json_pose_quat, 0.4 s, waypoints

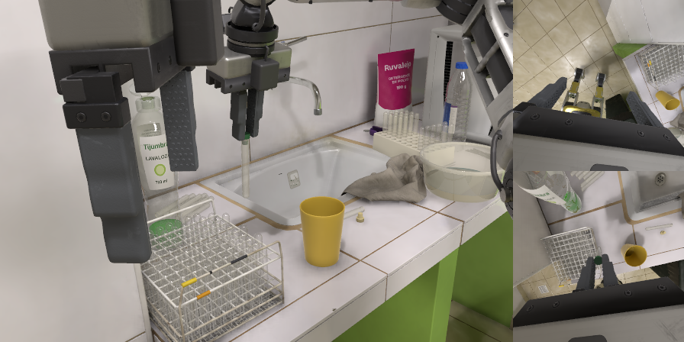R 397 -418 245, 13 -14 -98, -74 -67 0, 14. L 403 -30 329, 0 0 -100, 0 -100 0, 110. Camera 314 223 447, 10 -92 -38, -99 -9 -5
{"right": {"position": [0.397, -0.418, 0.245], "rotation": [0.038, 0.910, -0.403, 0.089], "gripper": 0.014}, "left": {"position": [0.403, -0.030, 0.329], "rotation": [0.000, 1.000, 0.001, -0.001], "gripper": 0.110}}

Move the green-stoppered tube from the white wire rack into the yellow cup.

{"right": {"position": [0.313, -0.465, 0.239], "rotation": [0.012, 0.914, -0.405, 0.030], "gripper": 0.000}, "left": {"position": [0.402, -0.030, 0.329]}}
